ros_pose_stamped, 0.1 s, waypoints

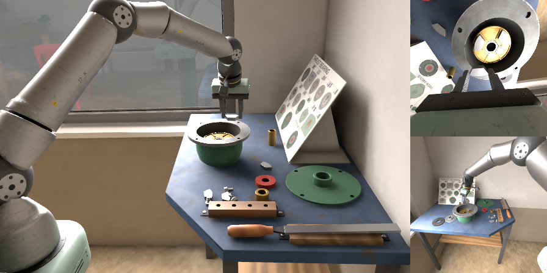R 593 -411 153, 27 -2 -96, 10 99 1, 44. Camera -461 -428 553, 91 9 -41, 8 -100 -5
pose: {position: {x: 0.5929, y: -0.4108, z: 0.1527}, orientation: {x: 0.051, y: 0.989, z: -0.003, w: 0.138}}
gripper: {position: 0.0443}

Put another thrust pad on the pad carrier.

pose: {position: {x: 0.6111, y: -0.3688, z: 0.1128}, orientation: {x: 0.003, y: 0.996, z: -0.002, w: 0.091}}
gripper: {position: 0.0384}
